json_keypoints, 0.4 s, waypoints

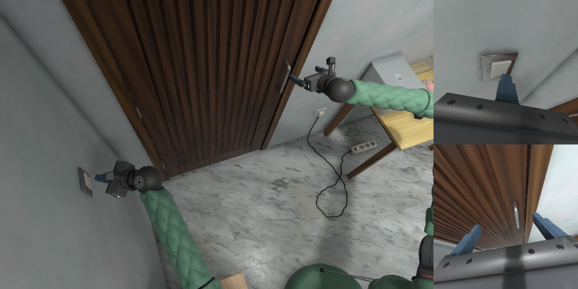R 742 -706 1252, 64 -55 -54, -65 -76 0, 110. L 1227 36 1259, 87 25 -42, 27 -96 -1, 0. Camera 754 127 2193, 17 -37 -91, -90 -44 1
{"right": {"points": [666.1, -640.8, 1317.0, 785.0, -657.2, 1251.8, 700.0, -755.6, 1251.3]}, "left": {"points": [1122.5, 5.6, 1309.1, 1229.9, 26.1, 1258.6, 1224.4, 45.3, 1258.7]}}

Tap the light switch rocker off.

{"right": {"points": [665.6, -640.8, 1316.7, 784.5, -657.3, 1251.7, 699.5, -755.6, 1251.2]}, "left": {"points": [1130.3, 12.9, 1308.9, 1237.7, 33.3, 1258.3, 1232.2, 52.5, 1258.4]}}
